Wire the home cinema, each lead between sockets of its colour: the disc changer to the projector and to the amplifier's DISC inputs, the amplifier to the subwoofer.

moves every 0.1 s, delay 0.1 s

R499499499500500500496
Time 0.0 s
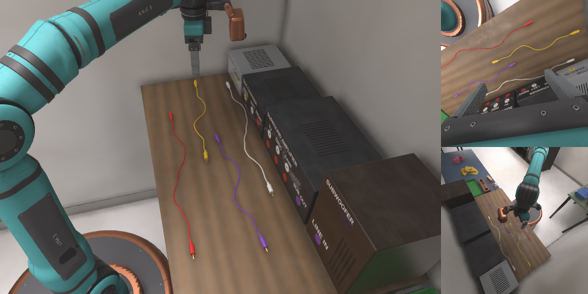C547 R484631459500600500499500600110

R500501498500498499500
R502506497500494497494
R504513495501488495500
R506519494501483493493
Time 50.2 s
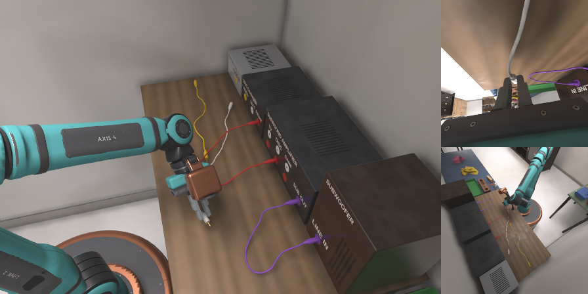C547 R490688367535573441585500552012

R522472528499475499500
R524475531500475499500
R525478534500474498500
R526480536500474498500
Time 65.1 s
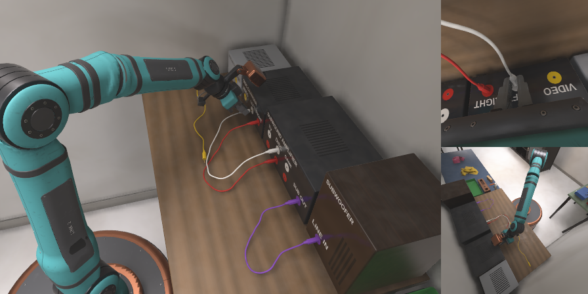C547 R523691474561578516475500597012

R507499501
R509499502
R510499502
R510499502
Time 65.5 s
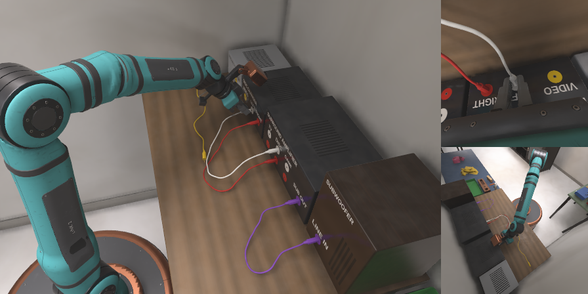C547 R524691474561578516475500597012

R510499502
hold
R507499501
hold
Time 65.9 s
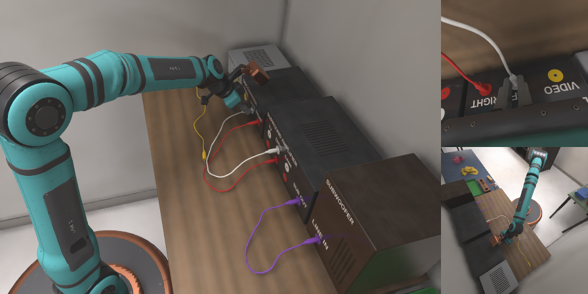C547 R526691475560579515475500597012

hold
R503499500
R500499500501500498510
R500499499
R500499499
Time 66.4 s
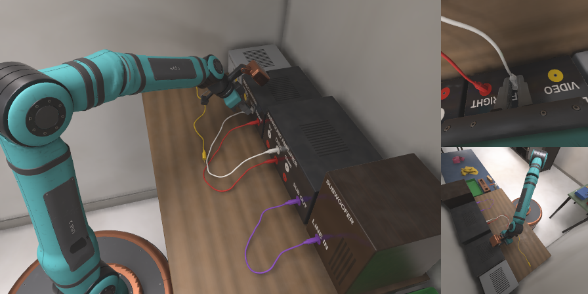C547 R526691475560579515475500597013

hold
hold
hold
hold
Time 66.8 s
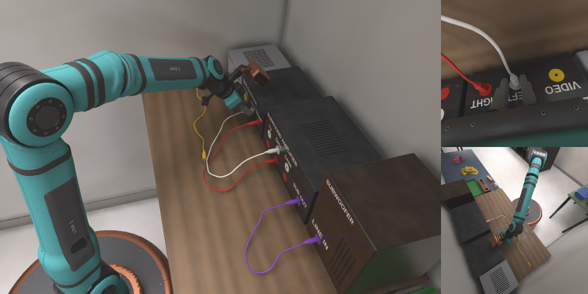C547 R526691475561578516475500597022

hold
hold
R494488498500497499500
R488478499500493499500
R480470504500487499500
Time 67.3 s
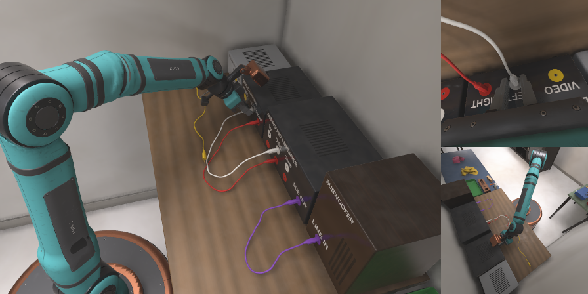C547 R526691475561578516475500597022

R473469511500482499500
R471476523501478499500
R470483533501476499500
R470491540501475499500
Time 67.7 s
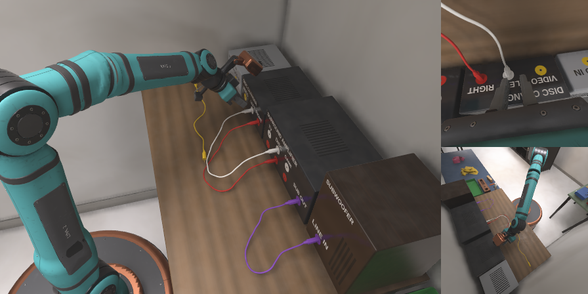C547 R519682477559577525460501592022

R471495544501475499500
R471498545501474499500
R472499547502474499500
R472500547502474499500
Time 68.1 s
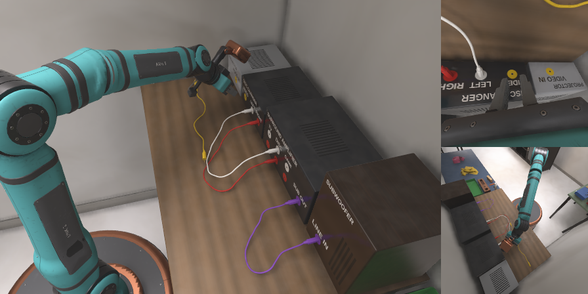C547 R511681490551576540437501578022

R472500548502474500500
R471500547502474500500
R471500547502474500500
R470500546502475500500
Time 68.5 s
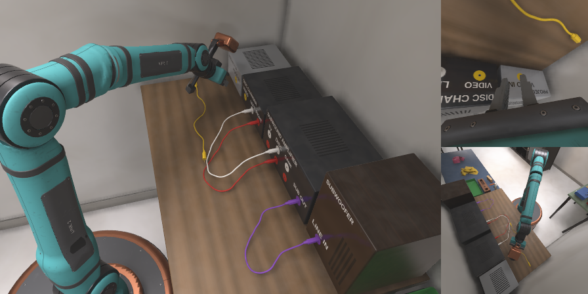C547 R503681505538576553419500558022

R470500544502475500500
R469501542502474500500
R468501539502474500500
R465502533502474500500
